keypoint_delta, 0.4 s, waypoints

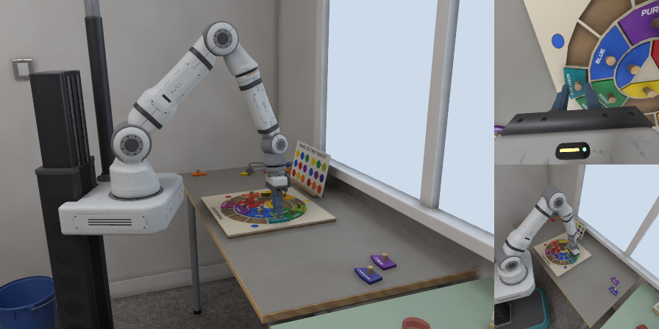R 91 526 1346, 4 99 -12, -20 12 97, 30. Base. Camera 575, -1 26 97, 100 2 0

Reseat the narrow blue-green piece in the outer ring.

R499515503501498494501501493 B500500500
